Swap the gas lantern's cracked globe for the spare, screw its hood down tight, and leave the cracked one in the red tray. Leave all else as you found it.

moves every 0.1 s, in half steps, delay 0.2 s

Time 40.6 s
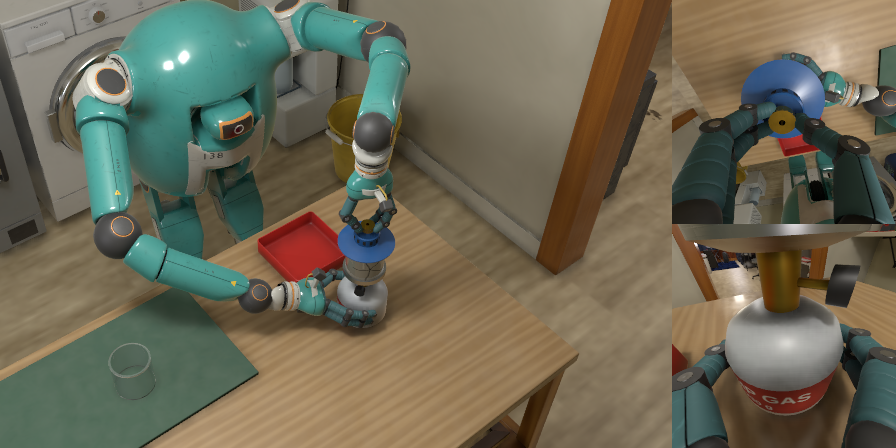C546 R526859540593527525526499404101t500441646i512558647m488559647e404812536 L525804540500600500406500466017t500518645i512484646m488483646e533750614

L501498498500392500500
L501498498500390500500
L501498498500390500500
L500498500500390500500
L502498501498392499500e492482502
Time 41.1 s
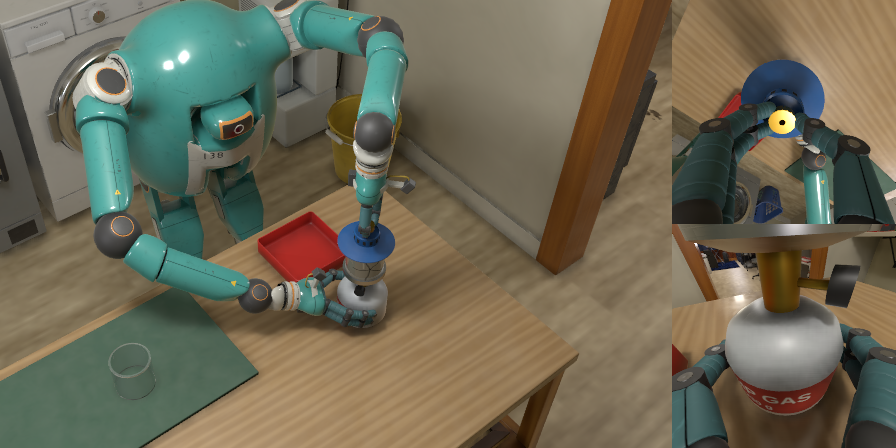C546 R526859540593527525526499404101t500441646i512558647m488559647e404812536 L525804539500600500480500402017t500518645i512484646m488483646e532747614

L502498501498392499500
L500498500500390500500
L501498498499392502500
L502498501499390502500
L502498501500390500500t500485494i500511496m500513495e486482503
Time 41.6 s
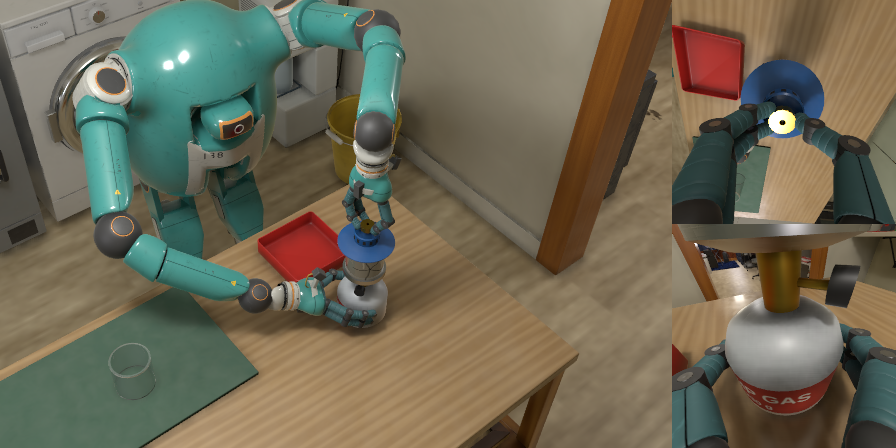C546 R526859540593527525526499404101t500441646i512558647m488559647e404812536 L526804540500600500573500432017t500518645i512484646m488483646e530744614

L500498500500390500500t500486495i500510497m500512496
L500498500500392500500
L500498500500392500500
L500498500500392500500t500491497i500506498m500508498
L500498500500390500500t500498499i500501499m500502499
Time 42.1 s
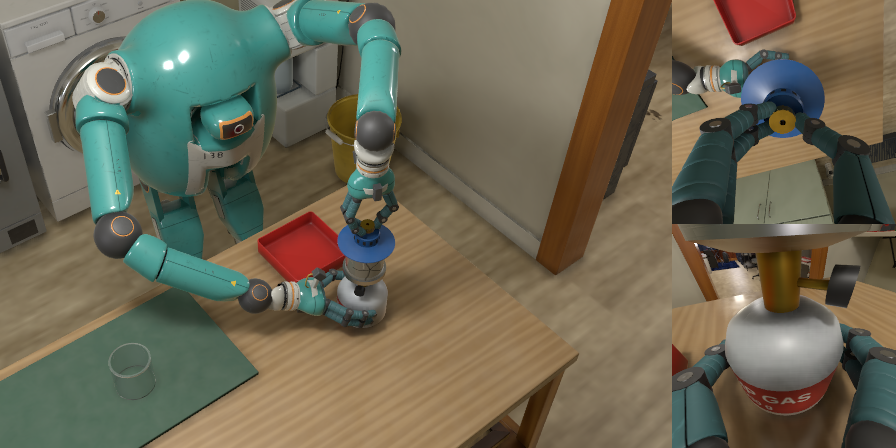C546 R526859540593527525526499404101t500441646i512558647m488559647e404812536 L526804540500600500593500537017t500518645i512484646m488484646e527740615

L500498500500406500500t500501500i500499500m500499500
L500498500500444500500t500502500i500498500m500498500
Lt500503500i500496500m500497500
L500500500500498500500t500505500i500494500m500495500
Lt500508500i500491500m500492500
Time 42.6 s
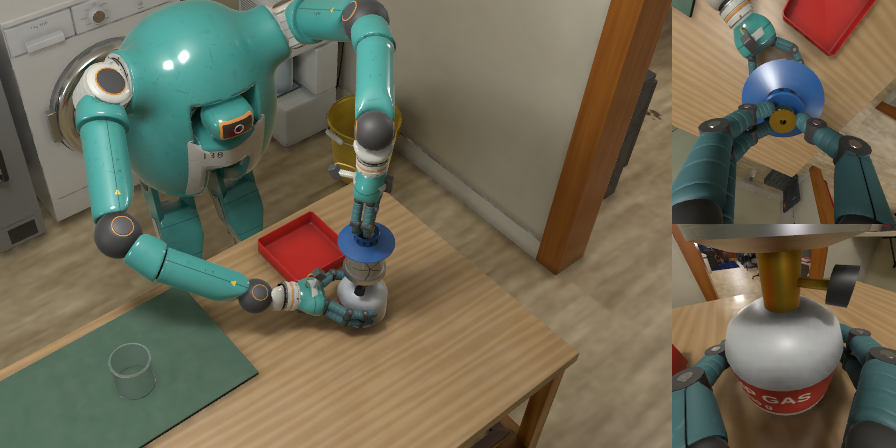C546 R526859540593527525526499404101t500441646i512558647m488559647e404812536 L526804540500600500536500593021t500520646i512483647m488482647e524737614

Lm500493500
L503502499
hold
L503504499
L503504499
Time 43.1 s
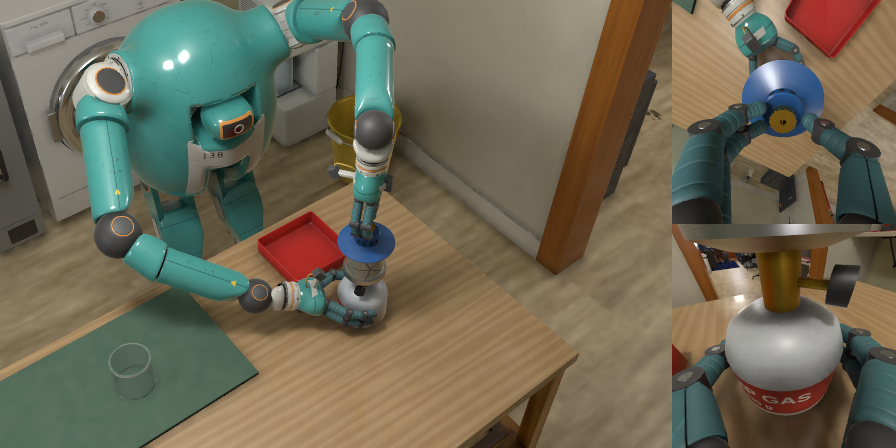C546 R526859540593527525526499404101t500441646i512558647m488559647e404812536 L526804540500600500533500594038t500528646i512473647m488474647e524737614

hold
hold
L501502498500546500500
L501502498500590500500
L501502498500606500500e510508502
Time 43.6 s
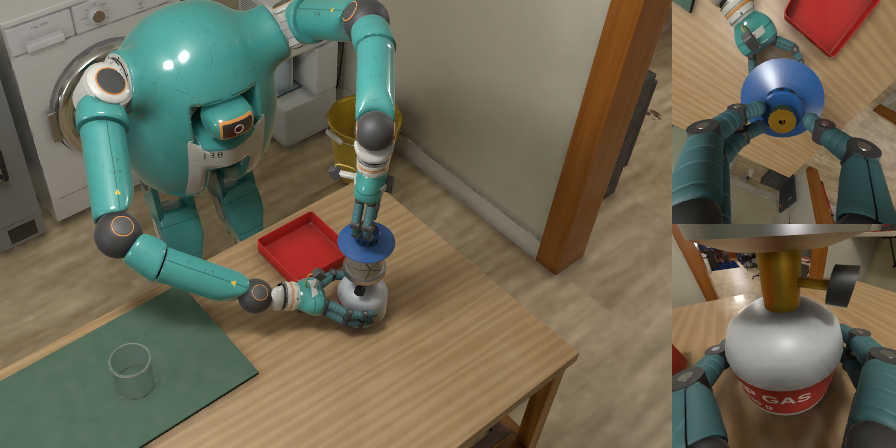C546 R526859540593527525526499404101t500441646i512558647m488559647e404812536 L526804540500600500533500594039t500529646i512472647m488473647e524737614

L501500498500608500500
L501500498500610500500
L502500497500608500500
L502502497501610498500
L501500498501608498500
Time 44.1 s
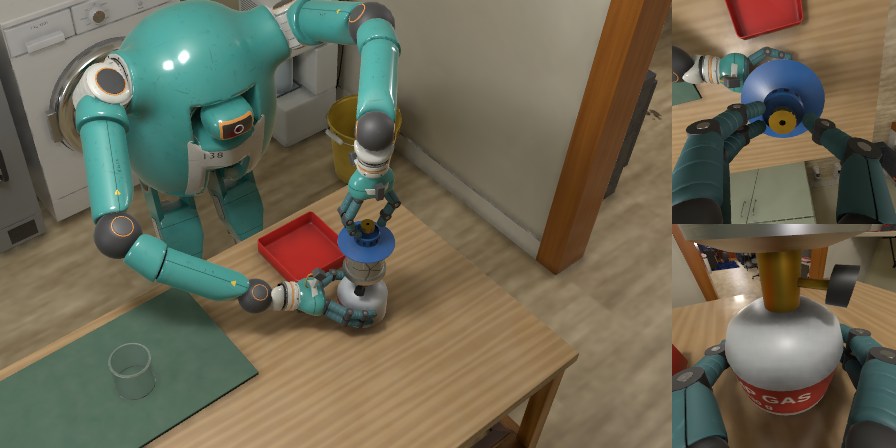C546 R526859540593527525526499403101t500441646i512558647m488559647e404812536 L526804540500600499596501529039t500529646i512472647m488473647e527740615

L500502500500608500500
L499500497500608500500
L499502497501610498500
L499502497501610498500e502508497
L498502499502608501500
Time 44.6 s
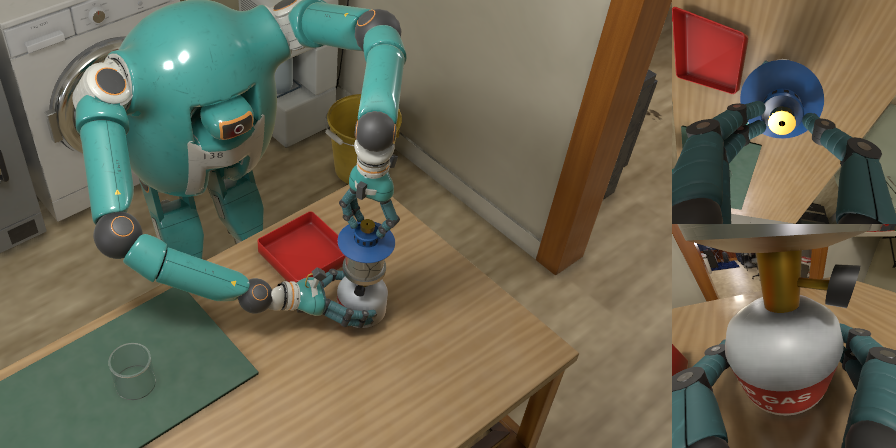C546 R526859540593527525526499403101t500441646i512558647m488559647e404812536 L526804540500600499575500434039t500529646i512472647m488473647e530744615

L498500499502610501500
L500502500500610500500
L500500500500608500500
L500500500501610498500
L498500499500608500500t500499500i500501500m500501500
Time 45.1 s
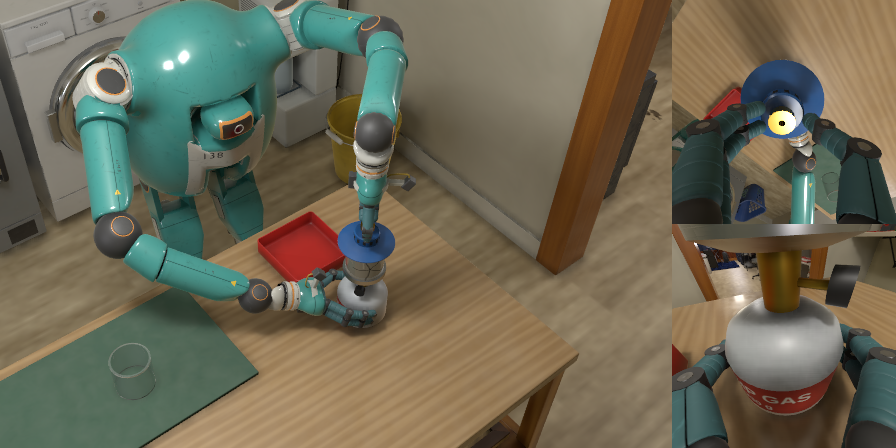C546 R526859540593527525526499403101t500441646i512558647m488559647e404812536 L526804539500600500492500400039t500529646i512472647m488473647e532747614

L498502499500608500500t500494499i500504499m500505499
L502502501500608500500t500497500i500503500m500503500e504504501
L502500501500608500500t500493498i500506499m500506499
L500500500500610500500t500501500i500501500m500499500
L500502500501610498500t500501500m500499500
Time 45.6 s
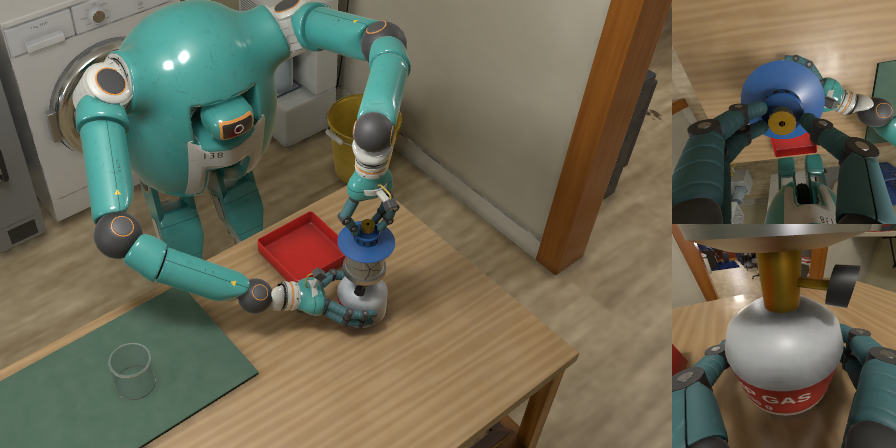C546 R526859540593527525526499403101t500441646i512558647m488559647e404812536 L525804540500600499407500464033t500525645i512475646m488476646e534750614

L502502501501608498500
L502502501502608501500
L502502501502608501500t500497500i500503500m500504500
L500500500500610500500t500493500i500506500m500506500
L503500499500606500500t500495499i500504499m500504499
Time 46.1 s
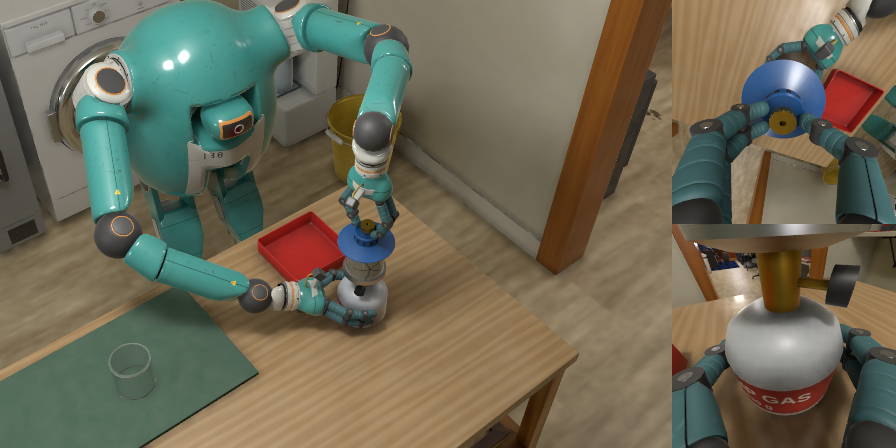C546 R526859540593527525526499403101t500441646i512558647m488559647e404812536 L526804540500600499421500561032t500525645i512476646m488476646e535753614

L503502499500574500500t500498500i500502500m500502500
L501502498500542500500t500499501i500504501m500504501
L501500498501508498500t500501501i500503501e496492499
L500500500500478500500i500504500m500505500
L500500500500438500500t500492497i500504498m500505498
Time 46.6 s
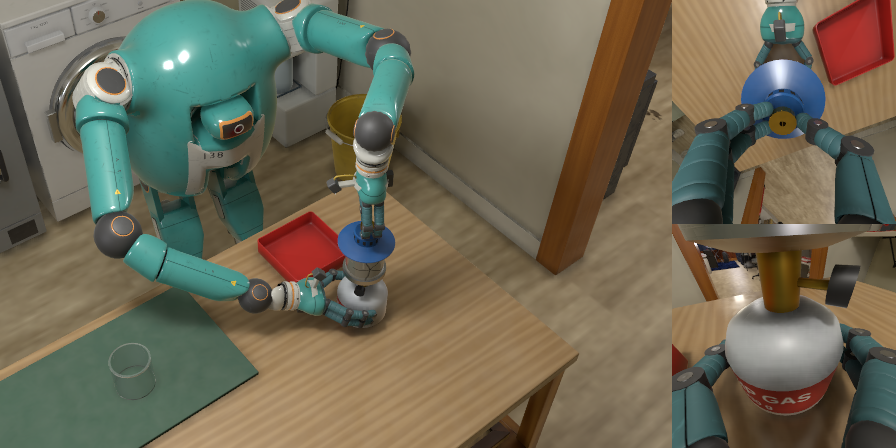C546 R526859540593527525526499403101t500441646i512558647m488559647e404812536 L526804540499600499485501599023t500521645i512481646m488481646e536755614

L500500500500408500500t500484494i500510496m500511495
L498500499500394500500t500482492i500512495m500513494
L501500498499392502500t500484493
L501498498499390502500t500483493i500513495m500514495
L501498498500390500500i500514495m500515495
